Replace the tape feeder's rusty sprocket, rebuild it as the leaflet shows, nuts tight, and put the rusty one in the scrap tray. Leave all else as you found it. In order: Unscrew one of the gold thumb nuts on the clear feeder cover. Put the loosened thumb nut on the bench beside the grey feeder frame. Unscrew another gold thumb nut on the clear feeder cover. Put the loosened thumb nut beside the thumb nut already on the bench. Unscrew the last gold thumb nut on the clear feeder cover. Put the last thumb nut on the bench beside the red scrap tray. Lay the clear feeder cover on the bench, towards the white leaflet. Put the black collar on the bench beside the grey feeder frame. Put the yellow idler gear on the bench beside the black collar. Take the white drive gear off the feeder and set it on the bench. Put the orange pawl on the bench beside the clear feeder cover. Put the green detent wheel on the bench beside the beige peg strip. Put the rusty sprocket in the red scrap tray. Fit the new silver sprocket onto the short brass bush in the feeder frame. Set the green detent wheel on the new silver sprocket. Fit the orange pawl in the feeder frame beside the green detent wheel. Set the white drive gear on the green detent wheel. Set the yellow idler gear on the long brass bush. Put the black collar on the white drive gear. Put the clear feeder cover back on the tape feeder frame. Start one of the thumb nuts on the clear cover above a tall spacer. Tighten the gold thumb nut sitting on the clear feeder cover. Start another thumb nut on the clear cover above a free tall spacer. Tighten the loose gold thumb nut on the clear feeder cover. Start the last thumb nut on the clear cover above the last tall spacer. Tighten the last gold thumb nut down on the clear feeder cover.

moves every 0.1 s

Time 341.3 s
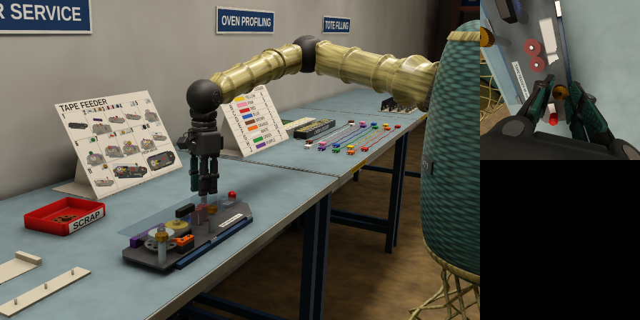C515 R477599556500600499445500584030e552519649

R500500499501517500489
R500500500501534500500e499502500
R500499499500543500500
R500499500500548500500
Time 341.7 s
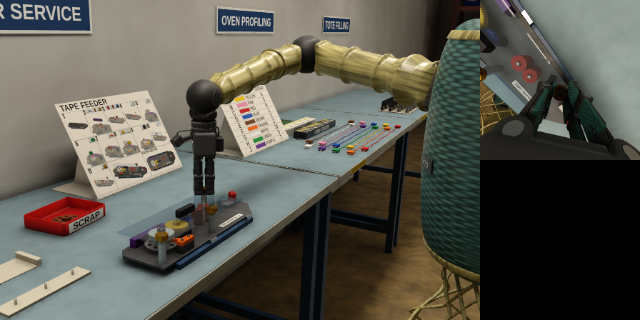C515 R477599556500600500494500600022e552520649

R500499500500550500500
R500499500500551500495
R500499500500552500500e500498499
R500499500500551500500
